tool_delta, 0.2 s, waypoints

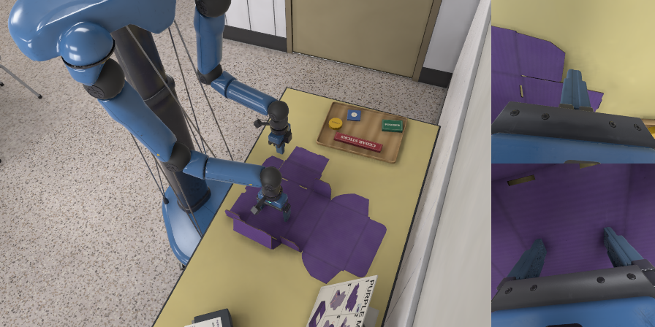R -47 1414 788, 0 100 0, -85 0 53, 94. L -11 1394 1054, -1 100 -4, 52 4 85, 0. Base. Camera 2189, -9 81 58, 99 11 0

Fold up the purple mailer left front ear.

R500501515500500499500 L497500518500500500500 B500501500
